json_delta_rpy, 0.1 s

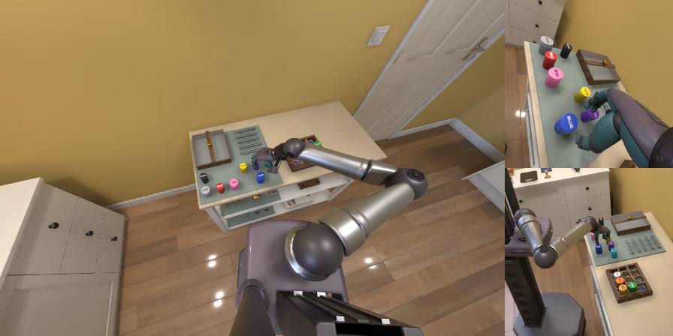R 439 126 106, -1 0 -100, 46 89 0, 55, tips 15 12 124, 23 82 126, 6 82 125, -10 40 66, -22 39 59. Base. Camera 10 155 812, 51 2 -86, 4 -100 0

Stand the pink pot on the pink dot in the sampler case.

{"arm": {"position": {"x": -10.2, "y": 22.4, "z": 0.2}}}
